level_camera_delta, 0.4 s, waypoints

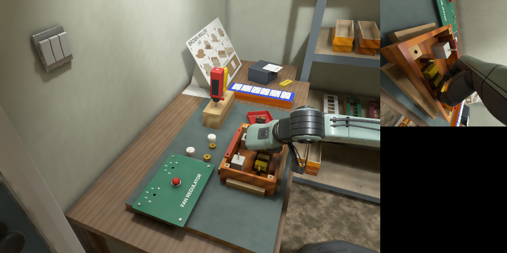R 213 585 639, 35 78 52, -91 15 38, 17, tips 20 31 148, 20 80 150, 8 54 76, -14 51 67. Base. Camera 649, -3 60 80, 100 6 0

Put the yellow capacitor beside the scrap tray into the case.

R499502500500500500485t501518495i503481495m500499501r500499501 B500500500
